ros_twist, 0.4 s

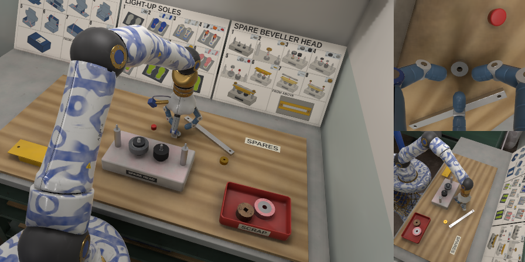R 578 -78 40, -1 0 -100, 100 -1 -1, 36, tips 0 -26 133, 22 13 133, -23 13 132. Base. Camera -146 -237 721, 73 10 -67, 25 -96 13

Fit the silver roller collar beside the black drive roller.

twist: {linear: {x: -0.002, y: 0.003, z: -0.015}, angular: {x: 0.00, y: 0.00, z: 0.00}}
gripper: {position: 0.036}
thumb: {thumb_x: 0.000, thumb_y: 0.000, thumb_z: 0.000}
index: {index_x: 0.000, index_y: 0.000, index_z: 0.000}
middle: {middle_x: 0.000, middle_y: 0.000, middle_z: 0.000}
cmd_vel: {linear: {x: 0.000, y: 0.000}, angular: {z: 0.000}}
